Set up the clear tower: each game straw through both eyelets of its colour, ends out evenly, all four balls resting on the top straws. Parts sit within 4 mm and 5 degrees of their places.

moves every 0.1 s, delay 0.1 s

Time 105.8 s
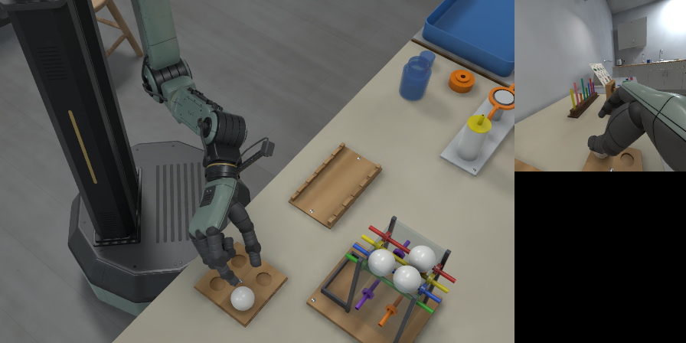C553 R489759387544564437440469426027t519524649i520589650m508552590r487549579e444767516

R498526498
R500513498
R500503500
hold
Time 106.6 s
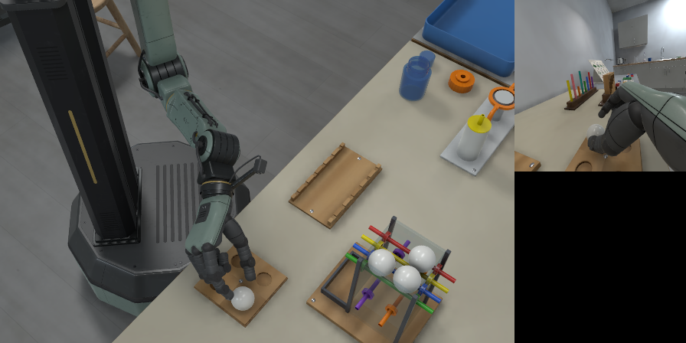C553 R488771385544564437440469426027t519524649i520589650m508552590r487549579e441767520

R501512496
R501507498500500499500
hold
hold
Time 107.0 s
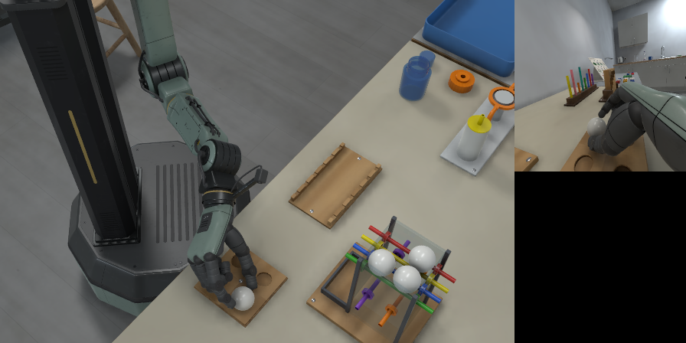C553 R489775384545564437440469426027t519524649i520589650m508552590r487549579e441767520

hold
Rt501504500i500496500
Rt500506500i500494500
Ri500494500
Rt500501500i500498500
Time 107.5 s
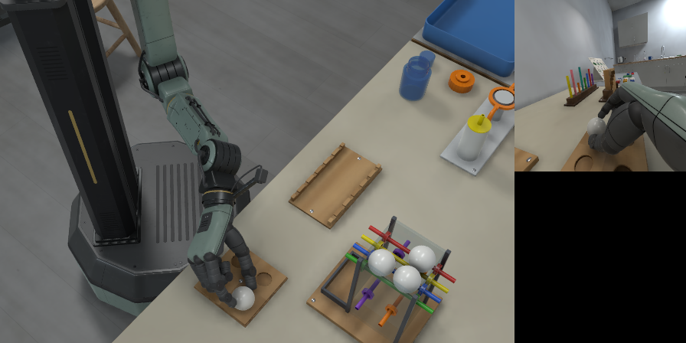C553 R489775384545564437440469426022t519527649i520586650m508552590r487549579e441767520

Rt500505499i500495499m500500498r500500499
Ri501494499m500499496r500500496
Rt501507499i501492499
Rm500500496r500500496
Rm500500496r500500497
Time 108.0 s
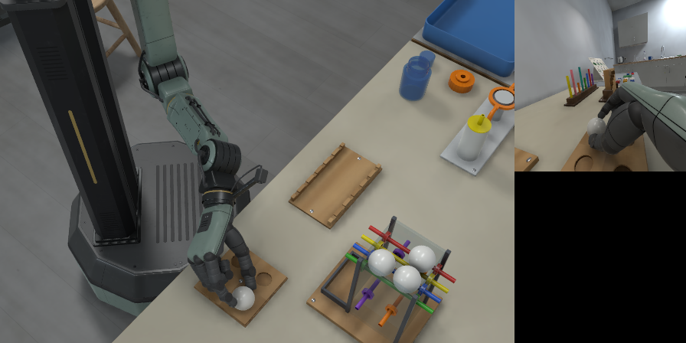C553 R489775384545564437440469426021t519528649i520585650m508552586r487549576e441767520

Rm500500496r500501497
R500492500
R500478500m500501498r500501498
R505466499502499501500
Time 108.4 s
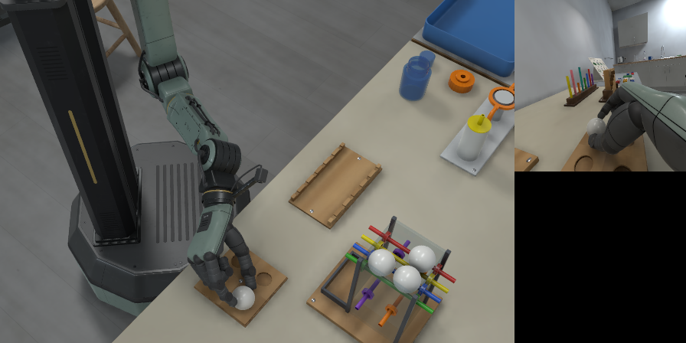C553 R488772384545564437440469426021t520528649i520584651m508552581r487550572e442767519

R511460499505498501500
R520459499509496501500
R528462499513494502500
R533465499515492503500
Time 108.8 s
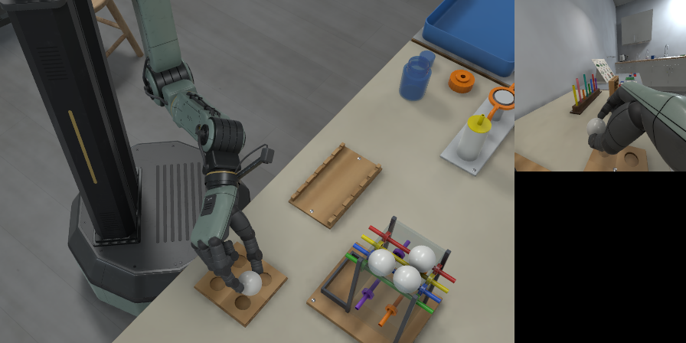C553 R495755384546570446443476421021t520528649i520584651m508553581r487550571e449765506

R533468498515490503500
R531470498514489503500
R530472498513488503500
R529472498512487503500
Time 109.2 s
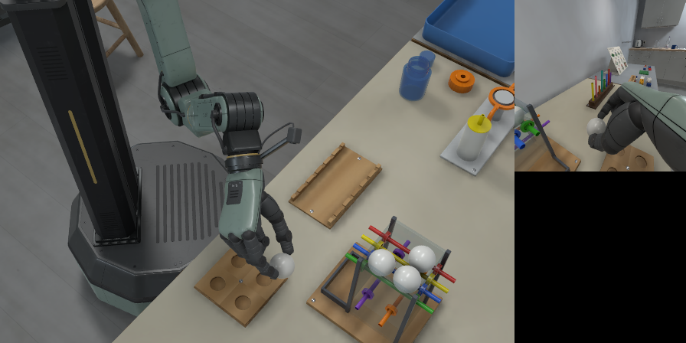C553 R510742385549582470457492410021t520528649i520584651m508553581r487550571e461755485

R527473498511486503500
R526475498510486503500
R525476499509485503500
R525476499508485504500
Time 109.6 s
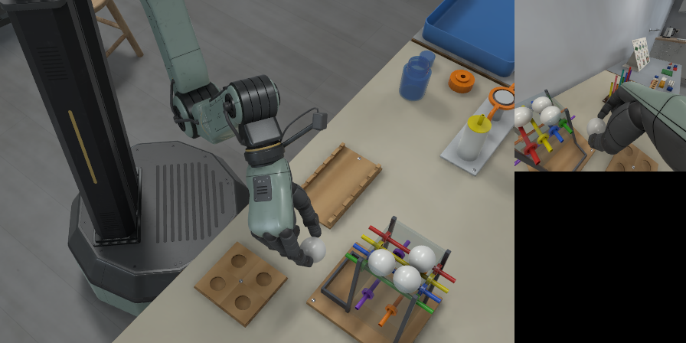C553 R522731385549587494477506403021t520528649i520584651m508553581r487550571e470743468

R525477498507485504500
R529480498507485503500
R535483499506486502500
R540488500504488502500
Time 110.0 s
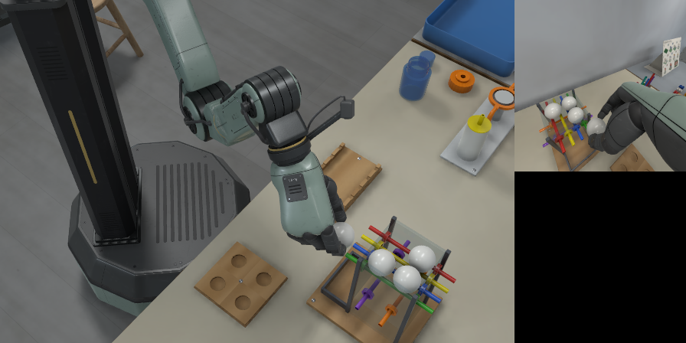C553 R532722385543589513497515401021t520528649i520584651m508553581r487550571e476732459

R543495501503492502500
R540500502502496501500
R533503501
R521503500499500499500
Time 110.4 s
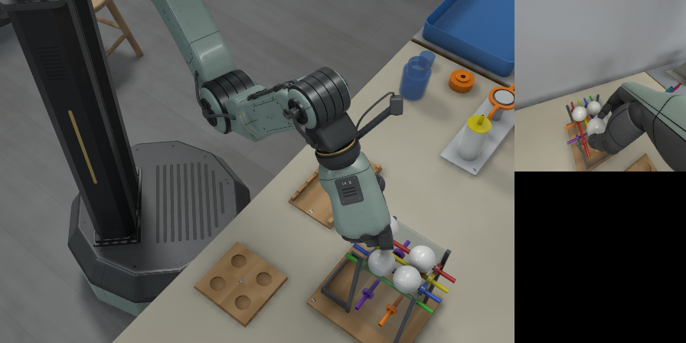C553 R552720386537590524510522403021t520528649i520584651m508553581r487550571e487720456

R509502501
hold
hold
R499511499
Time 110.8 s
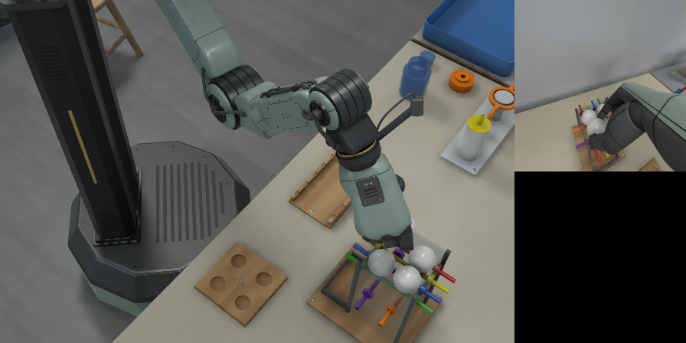C553 R556720386538590523510521403021t520528649i520584651m508553581r487550571e488719456

R500521499
R500522500
R500515500
R500508500
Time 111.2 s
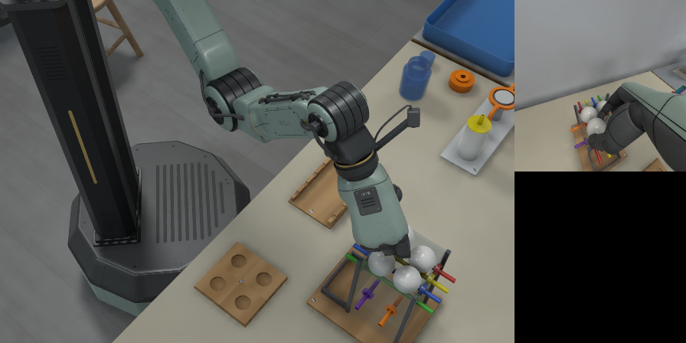C553 R556727386538589523510521403021t520528649i520584651m508553581r487550571e487723458

hold
hold
Rt500503499i500497499
Rt500501500i500500501
Rt500499500i500501500
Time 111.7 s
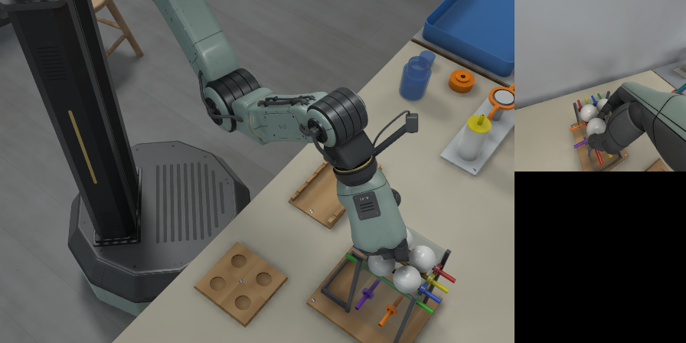C553 R556729386538589523510521403022t520528649i520584651m508553581r487550571e486724459

hold
Rt500499500i500500499
Rt500498500i500501500
Rt500495500i499504500
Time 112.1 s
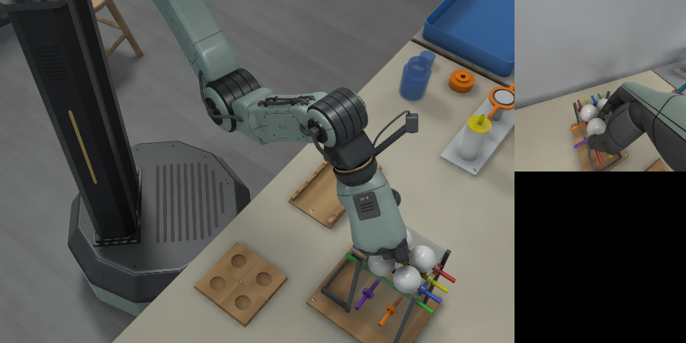C553 R556729386538589523510521403024t519526649i520586650m508553581r487550571e486724459

Rt500497500i500504500m500500502r500500502
Rt500499500i500501500m500500505r500499505
Rt500501500
hold
